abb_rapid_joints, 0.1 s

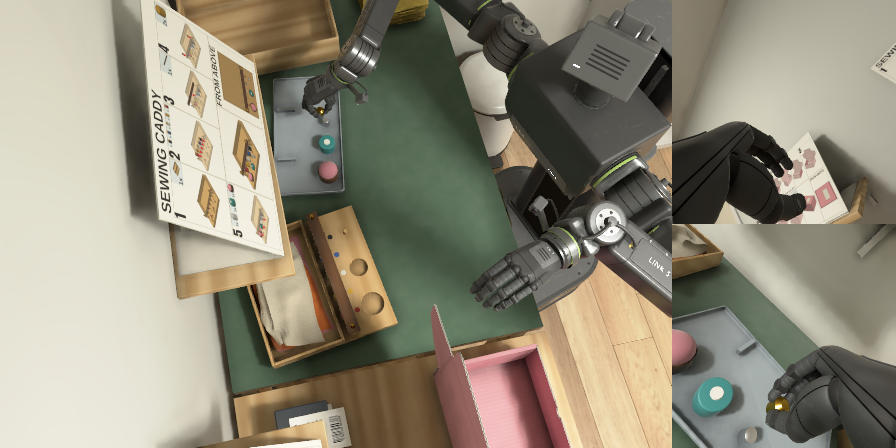R joints 114 86 -116 125 -123 70 -115, 460 -376 91, 0 -1 -100, 94 -33 0, 8, tips 13 28 104, 21 45 105, 4 51 105, -9 35 47, -18 35 42. L joints 147 66 -101 126 47 -68 72, 492 240 490, 84 4 -54, -54 -3 -84, 26, tips 13 -20 104, 18 -59 105, 4 -59 105, -11 -60 102, -23 -61 92. Torso joints 612. Base. Camera 776 379 1458, -14 -33 -93, -87 49 -4
T_ROB_R: MoveAbsJ [114.4,85.9,-116.0,125.3,-122.9,69.9,-115.2], vmax, fine, tool0;
T_ROB_R: g_MoveTo 7.6;
T_ROB_R: Set_thumb [12.8,27.8,104.1];
T_ROB_R: Set_index [21.1,45.3,104.7];
T_ROB_R: Set_middle [3.8,50.6,105.0];
T_ROB_R: Set_ring [-8.8,35.1,46.9];
T_ROB_R: Set_little [-18.5,35.2,42.5];
T_ROB_L: MoveAbsJ [146.8,66.2,-101.4,126.4,46.5,-67.9,71.9], vmax, fine, tool0;
T_ROB_L: g_MoveTo 26.2;
T_ROB_L: Set_thumb [12.8,-20.2,104.4];
T_ROB_L: Set_index [17.9,-58.7,105.2];
T_ROB_L: Set_middle [3.6,-59.3,105.2];
T_ROB_L: Set_ring [-10.7,-59.7,102.4];
T_ROB_L: Set_little [-23.1,-60.8,92.1];
Set_torso [612.5];
Set_base [0.0,0.0,0.0];

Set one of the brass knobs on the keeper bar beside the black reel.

T_ROB_R: MoveAbsJ [113.6,76.5,-114.3,122.6,-120.5,70.1,-111.0], vmax, fine, tool0;
T_ROB_R: g_MoveTo 0.0;
T_ROB_R: Set_thumb [16.0,54.5,91.2];
T_ROB_R: Set_index [16.5,31.6,98.4];
T_ROB_R: Set_middle [4.1,35.7,97.1];
T_ROB_R: Set_ring [-9.0,35.3,46.8];
T_ROB_R: Set_little [-18.2,35.3,42.3];
T_ROB_L: MoveAbsJ [146.9,66.2,-101.4,126.4,46.6,-67.9,71.9], vmax, fine, tool0;
T_ROB_L: g_MoveTo 25.9;
T_ROB_L: Set_thumb [12.9,-20.0,104.4];
T_ROB_L: Set_index [17.8,-58.2,105.4];
T_ROB_L: Set_middle [3.6,-59.3,105.3];
T_ROB_L: Set_ring [-10.7,-59.1,101.7];
T_ROB_L: Set_little [-23.0,-60.6,92.1];
Set_base [-0.1,-0.1,0.0];
